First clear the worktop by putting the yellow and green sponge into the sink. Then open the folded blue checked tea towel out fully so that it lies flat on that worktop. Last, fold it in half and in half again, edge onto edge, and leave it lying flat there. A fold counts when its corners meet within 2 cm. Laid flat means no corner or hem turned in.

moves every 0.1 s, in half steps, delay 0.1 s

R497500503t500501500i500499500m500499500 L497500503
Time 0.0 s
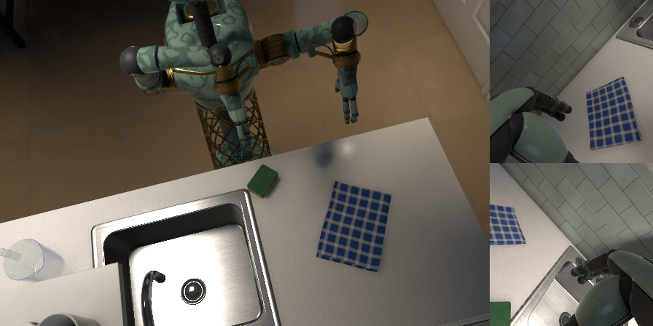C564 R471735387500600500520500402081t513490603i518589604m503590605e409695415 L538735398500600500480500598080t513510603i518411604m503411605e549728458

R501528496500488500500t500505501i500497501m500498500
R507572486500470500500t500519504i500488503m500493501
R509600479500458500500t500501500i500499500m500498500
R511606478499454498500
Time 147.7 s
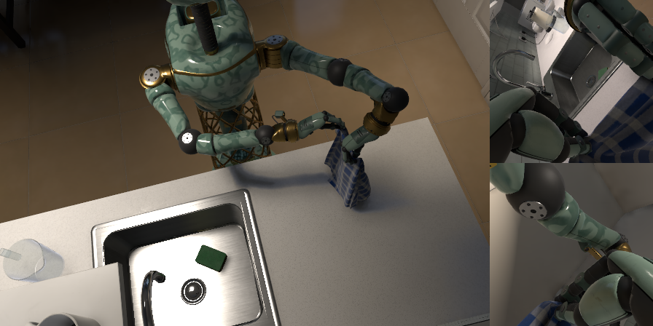C564 R537749391586550505550414502000t511532605i518541605m504543606e432753389 L543748366508597478593500536000t515467605i518456606m504462604e537731422

R528512511 L522516519e487490491
R513512511 L510516516e488502493
Le493506496
L489504507499500498500
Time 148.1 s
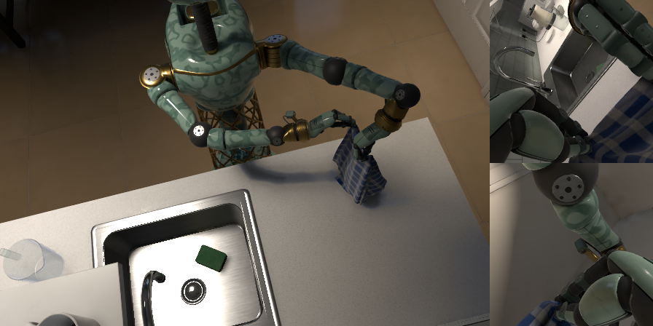C564 R543750393588547506547412503000t511532605i518541605m504543606e439752394 L549750367509597478593500537000t515467605i518456606m504462604e533726420

R491502505
L488502509
Le498502499
hold
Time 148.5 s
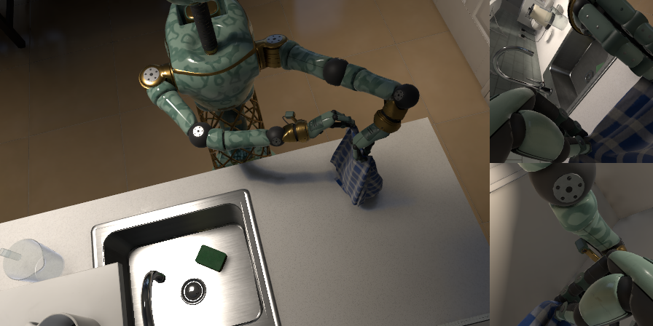C564 R543751393588547506547412503000t511532605i518541605m504543606e439752393 L548750367509597478593499536000t515467605i518456606m504462604e533727420

hold
hold
hold
hold
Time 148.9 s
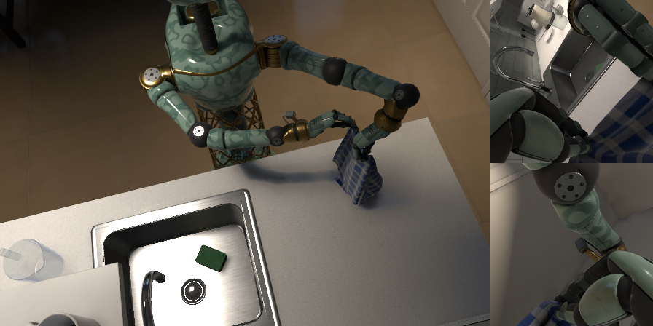C564 R543751393588547506547412503000t511532605i518541605m504543606e439753394 L549750367509597478593500537000t515467605i518456606m504462604e533726420

hold
R492500508
hold
hold
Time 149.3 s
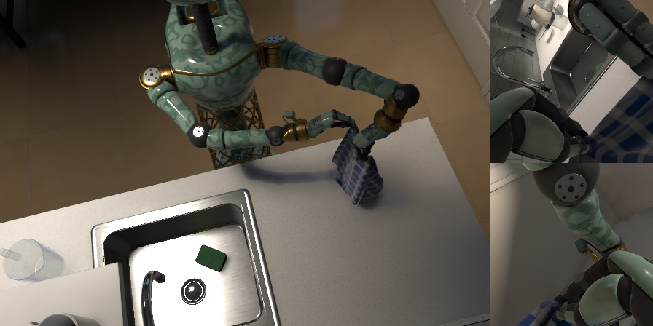C564 R543751393588547506547412503000t511532605i518541605m504543606e439753393 L548750367509597478593500537000t515467605i518456606m504462604e533726420

hold
hold
hold
hold
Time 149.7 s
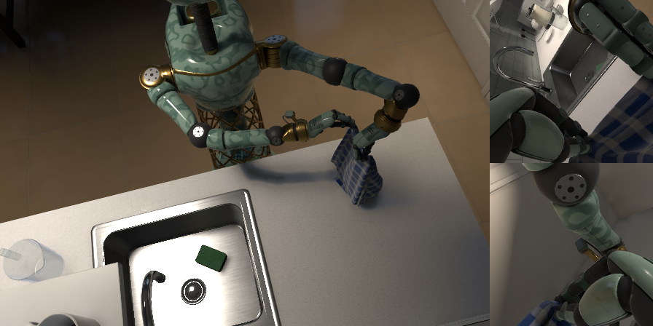C564 R543751393588547506547412503000t511532605i518541605m504543606e438753393 L548750367509597478593500537000t515467605i518456606m504462604e533726420

hold
hold
hold
hold
hold
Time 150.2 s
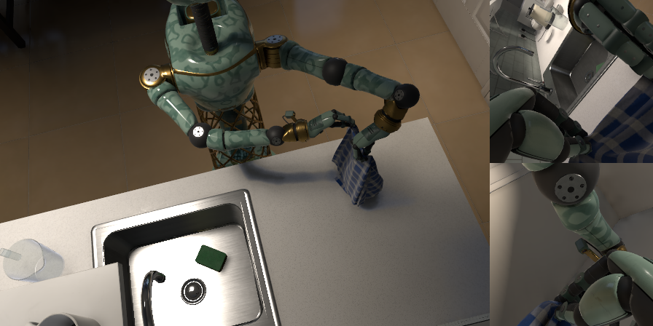C564 R543751393588547506547412503000t511532605i518541605m504543606e438753393 L548750367509597478593500537000t515467605i518456606m504462604e533726420

hold
hold
R474496503494508510500 L478488504498500499500
R452490498487516520500 L465474499496502499500e505502503
R442488493483518523500e465498476 L454470500496502499500
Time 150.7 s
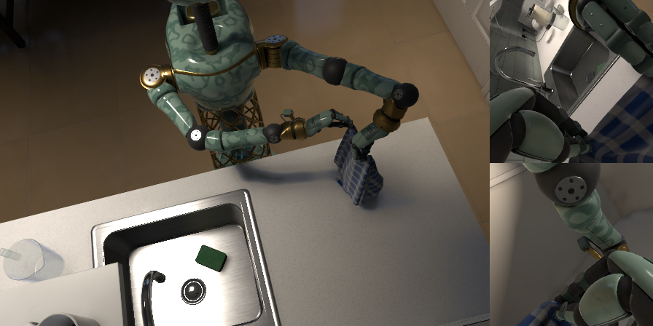C564 R540750392585552500552415503000t511532605i518541605m504543606e437755392 L547748366509597477593500536000t515467605i518456606m504462604e532726420

R448492493482516525500 L453472502498502499500
R457498493481512528500e470438481 L453478502
R461504494481510528500e476428486 L452484500502502501500
R463506493479510528500e480432493 L452488498505502503500
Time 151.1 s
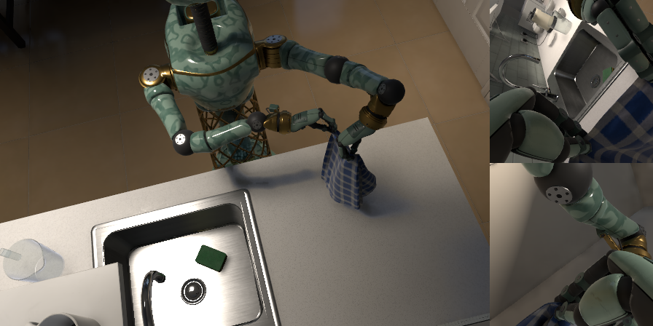C564 R529749389573566483568427508000t511532605i518541605m504543606e428750387 L538742365510596476594499535000t515467605i518456606m504462604e535727421

R463506491479508530500e481438499 L449490495505504503500
R461506492481508530500 L447492495507504502500
R461506492481510528500 L448494497507502504500
R461508492479510528500 L448494497507502504500
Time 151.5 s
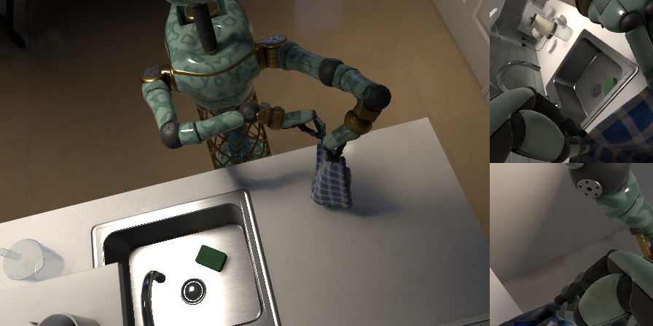C564 R521751386555577467583446513000t511532605i518541605m504543606e423736386 L528739362507598481595499533000t515467605i518456606m504462604e530725418

R463508491479508528500 L450494497507504502500
R463506493481508528500 L450492497507504502500
R465506493482508527500e503474512 L452494498505502503500
R476504496488506518500 L468498502
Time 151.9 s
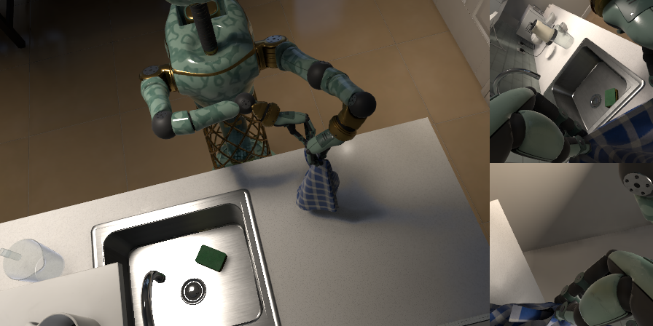C564 R512752382535580451593467513000t511532605i518541605m504543606e421726388 L517737360505599486595500530000t515467605i519456606m504462604e523722414

L487502507500500500500
R499502504
hold
L494502508
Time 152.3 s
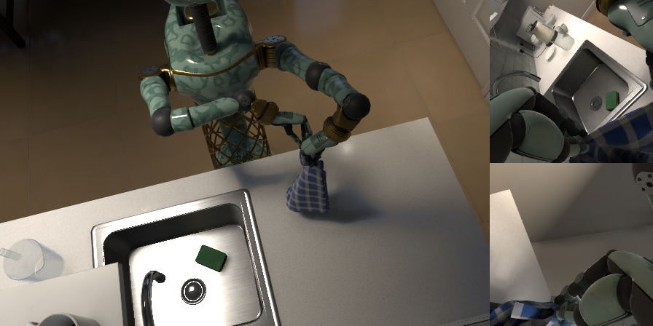C564 R511753382530580448595472513000t511532605i518541605m504543606e421724389 L515737360504599486595500530000t515467605i519456606m504462604e522722414

hold
hold
hold
hold
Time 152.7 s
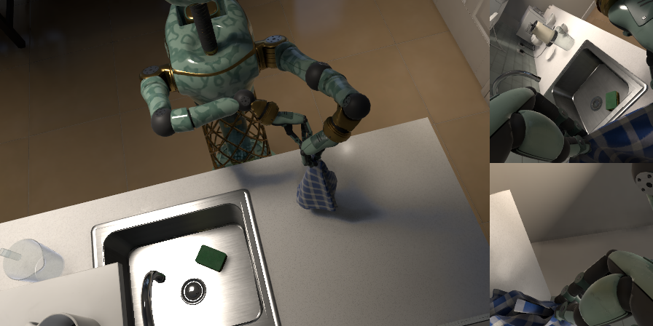C564 R510753382530580448595472513000t511532605i518541605m504543606e421724389 L515737360504599486595500530000t515467605i519456606m504462604e522722414

hold
hold
hold
hold
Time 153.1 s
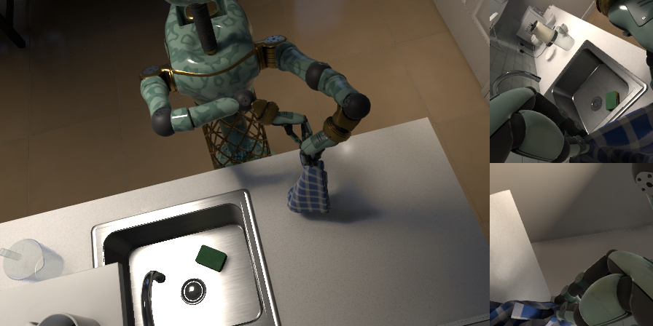C564 R511753382530580448595472513000t511532605i518541605m504543606e421724389 L515737360504599486595500530000t515467605i519456606m504462604e522722414

hold
hold
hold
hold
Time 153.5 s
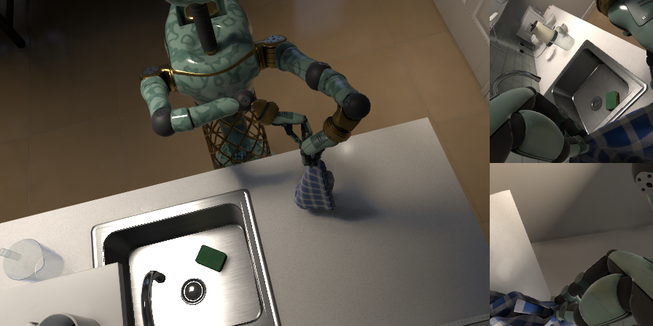C564 R510753382530580448595472513000t511532605i518541605m504543606e421724389 L515737360504599486595500530000t515467605i519456606m504462604e522722414

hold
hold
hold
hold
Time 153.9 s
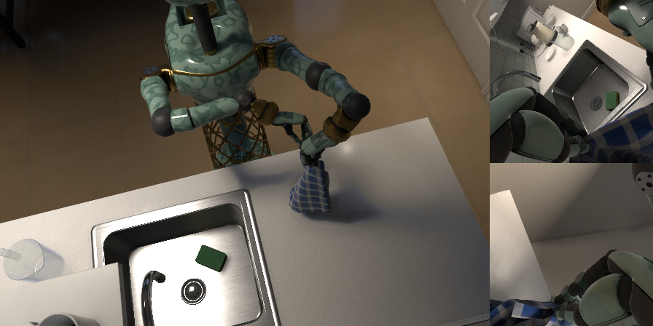C564 R511753382530580448595472513000t511532605i518541605m504543606e421724389 L515737360504599486595500530000t515467605i519456606m504462604e522722414

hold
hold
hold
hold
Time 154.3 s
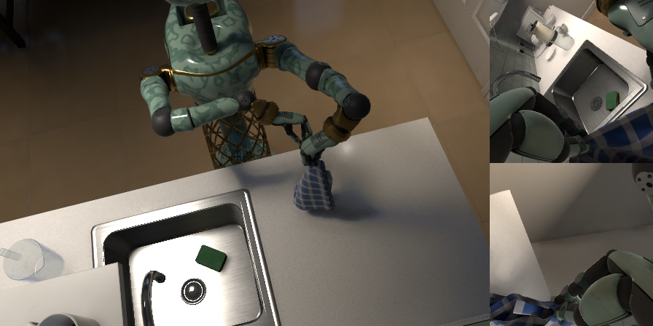C564 R511753382530580448595472513000t511532605i518541605m504543606e421724389 L515737360504599486595500530000t515467605i519456606m504462604e522722414

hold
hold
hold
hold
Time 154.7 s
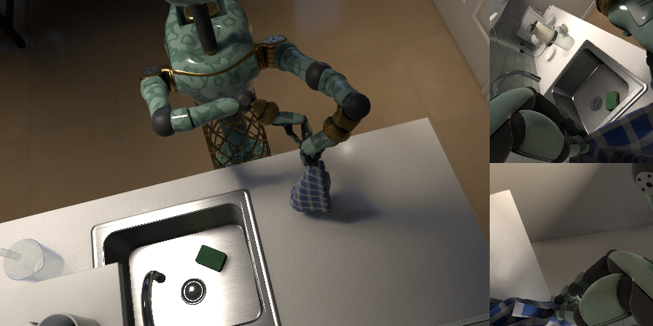C564 R511753382530580448595472513000t511532605i518541605m504543606e421724389 L515737360504599486595500530000t515467605i519456606m504462604e522722414

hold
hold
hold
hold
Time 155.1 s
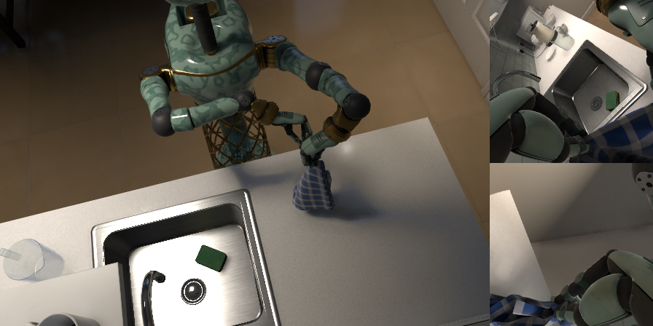C564 R511753382530580448595472513000t511532605i518541605m504543606e421724389 L515737360504599486595500530000t515467605i519456606m504462604e522722414

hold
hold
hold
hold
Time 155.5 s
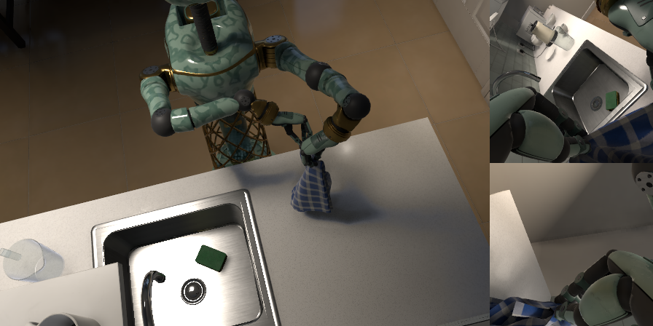C564 R511753382530580448595472513000t511532605i518541605m504543606e421724389 L515737360504599486595500530000t515467605i519456606m504462604e522722414

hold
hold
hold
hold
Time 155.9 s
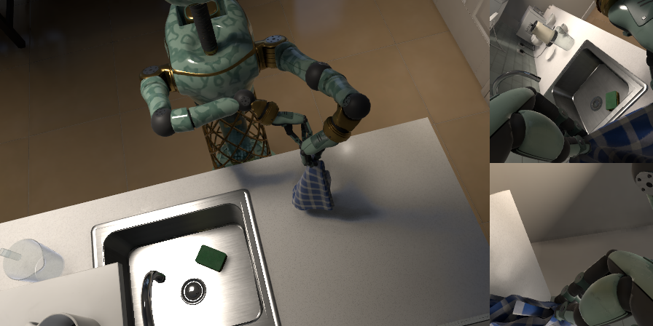C564 R511753382530580448595472513000t511532605i518541605m504543606e421724389 L515737360504599486595500530000t515467605i519456606m504462604e522722414

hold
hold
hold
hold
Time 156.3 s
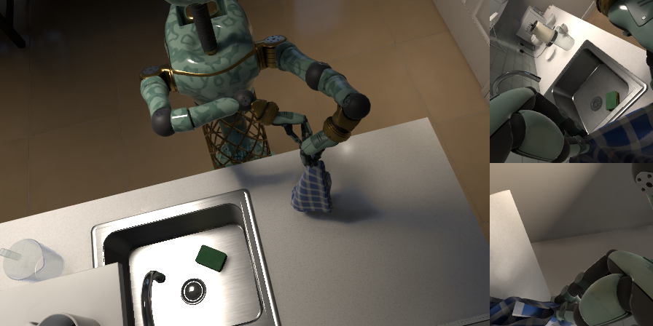C564 R511753382530580448595472513000t511532605i518541605m504543606e421724389 L515737360504599486595500530000t515467605i519456606m504462604e522722414

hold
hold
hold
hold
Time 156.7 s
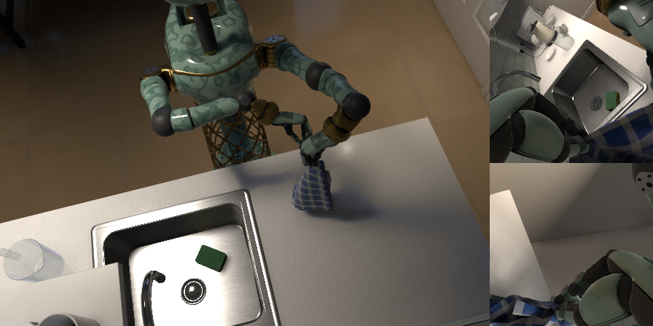C564 R511753382530580448595472513000t511532605i518541605m504543606e421724389 L515737360504599486595500530000t515467605i519456606m504462604e522722414

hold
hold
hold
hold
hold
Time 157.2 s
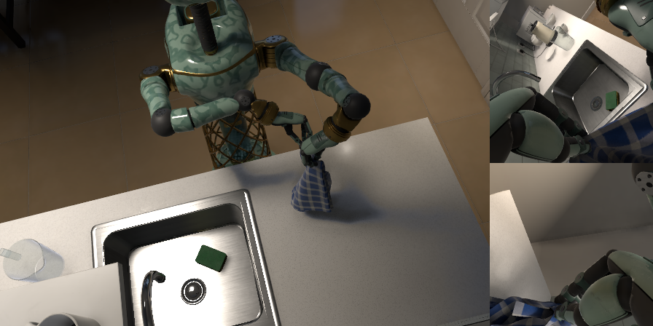C564 R511753382530580448595472513000t511532605i518541605m504543606e421724389 L515737360504599486595500530000t515467605i519456606m504462604e522722414

R486506495488494503500 L485502504500496500500
R477514485475488509500e485494498 L475500500500490500500
R472516481472486510500e482484501 L471500501500488500500
R472514481472486510500e483480505 L473500501500488500500
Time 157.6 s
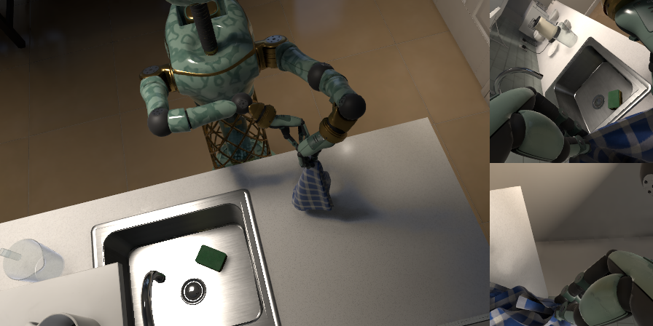C564 R508755379531574440595478522000t511532605i518541605m504543606e419723389 L513737359505599487594500535000t515467605i519456606m504462604e523723414

R475514482472488510500e485482506 L473500501500490500500
R475516482472488510500e487484506 L473500501500490500500e498498501
R475516482472486510500e487486506 L475500498500488500500
R477514483474488511500e489488505 L477500500498490501500
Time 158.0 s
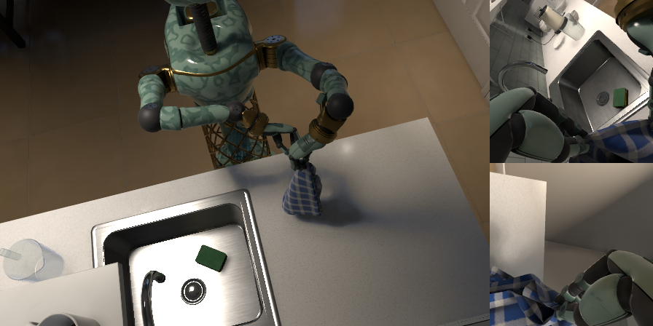C564 R503758374533562429593491535000t511532605i518541605m504543606e414719390 L508736358507599488590499543000t515467605i519456606m504462604e525724415

R483508492485494506500e497494503 L484500502499494502500
L493500504501498502500
hold
R499502502500500500500
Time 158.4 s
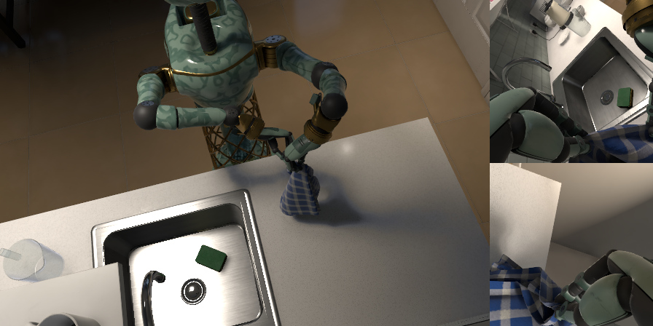C564 R500759372534556424592498539000t511532604i518541605m504543606e412717391 L505736357506599488589500546000t515467605i519456606m504462604e526724415

L495500505
hold
hold
hold
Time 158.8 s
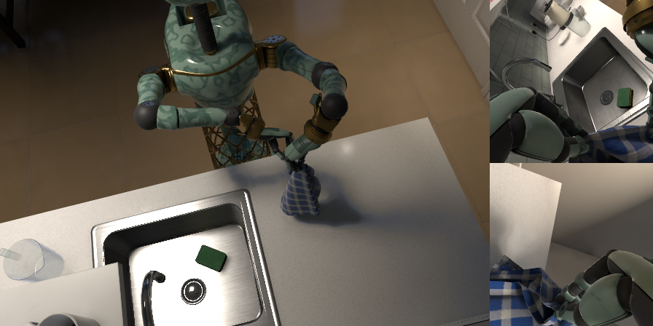C564 R501759372534556424592498539000t511532604i518541605m504543606e413717391 L505736357506599488589500546000t515467605i519456606m504462604e526724415

hold
L497502505
R497500503
hold
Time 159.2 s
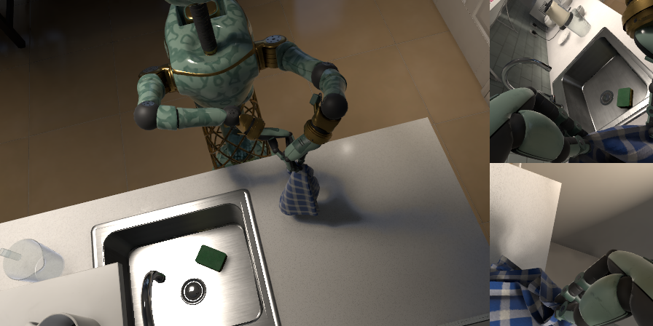C564 R501759372534556424592498539000t511532604i518541605m504543606e413717391 L505737357506599488589500546000t515467605i519456606m504462604e526724415

hold
hold
hold
hold
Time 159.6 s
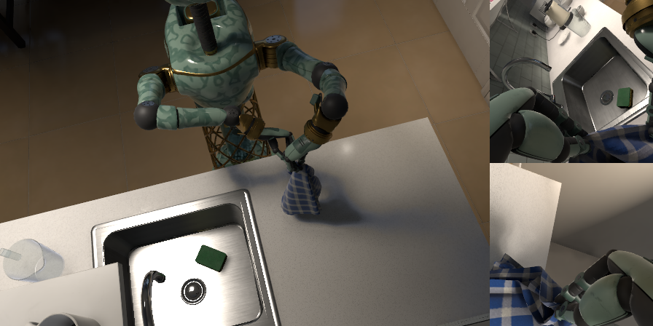C564 R501759372534556424592498539000t511532604i518541605m504543606e412717391 L505737357506599488589500546000t515467605i519456606m504462604e526724415

hold
hold
hold
hold
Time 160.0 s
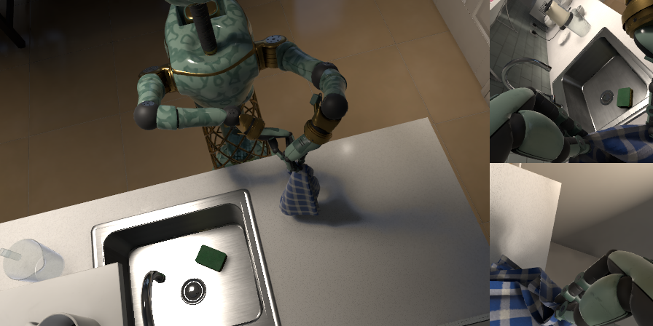C564 R501759372534556424592498539000t511532604i518541605m504543606e412717391 L505737357506599488589500546000t515467605i519456606m504462604e526724415

hold
L497500505499500498500
hold
hold
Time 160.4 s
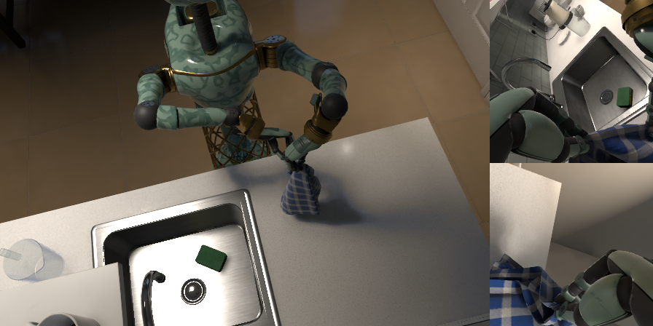C564 R501759372534556424592498539000t511532604i518541605m504543606e412717391 L506736357507599488589500546000t515467605i519456606m504462604e526724415

hold
hold
hold
hold
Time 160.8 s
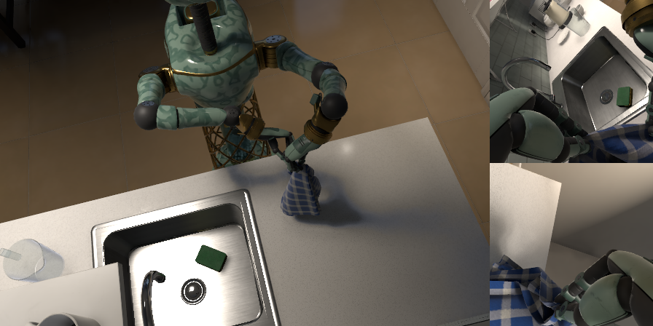C564 R501759372534556424592498539000t511532604i518541605m504543606e412717391 L506736357507599487589500546000t515467605i519456606m504462604e526724415

hold
hold
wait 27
R490488511519496501500e497468521
R485476523540494502500e504424561
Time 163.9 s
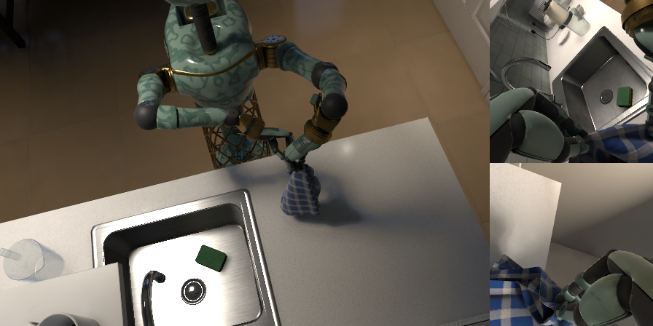C564 R501759372534556424592498539000t511532605i518541605m504543606e412717391 L506736357507599487589500546000t515467605i519456606m504462604e526724415

R490468523540494496500e535402609
R490468517534496495500e556424618
R485472514531496500500e547462583
R481476515537500498500e522488536
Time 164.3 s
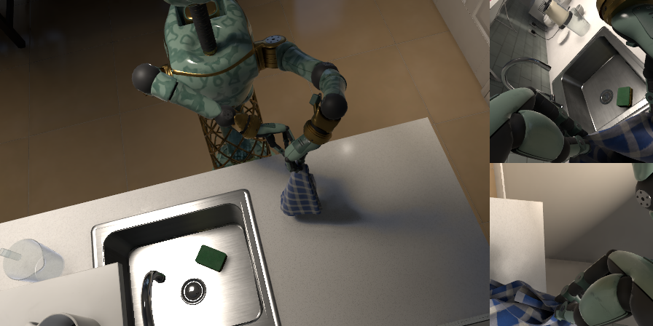C564 R499753375538574444590485541000t511532605i518541605m504543606e417699411 L506736357507599488589500546000t515467605i519456606m504462604e526724415

R482470511543506491500e497498505
R484468508544512488500e488500493
R484468508544518486500e488498493
R486466510545520484500e486498495 L495500505t502470484i497520489m501505496
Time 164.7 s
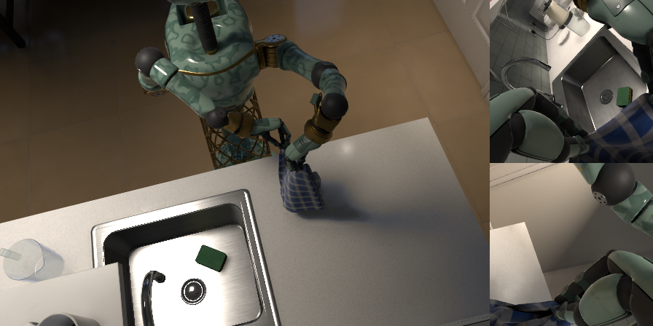C564 R496747379540586467590470531000t511532605i518541605m504543606e417697416 L506737357507599488589500546000t515467605i519456606m504462604e525724415

R487466512545518482500e486500495 Lt500488494i499505497m500493500
R490476509532514487500 Lt498509499i499488500m499481502
Lt497516500i499484499m499483501
Re493506481 Lt498519500i499483499m498482501
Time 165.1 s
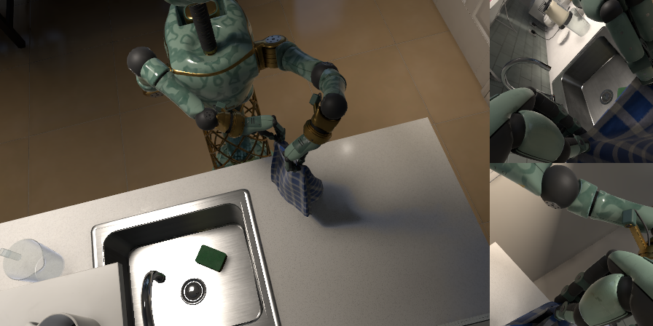C564 R494740381547588489588454506000t511532605i518541605m504543606e414696416 L505736357507599487589500546000t514466604i518453606m505455604e526724415

Re481512468 Lt499511500i500491499m499492500
R496500501499500498500e476516463 Lt500504500i500498500
Re478516464
Re483516467 Lt500499500
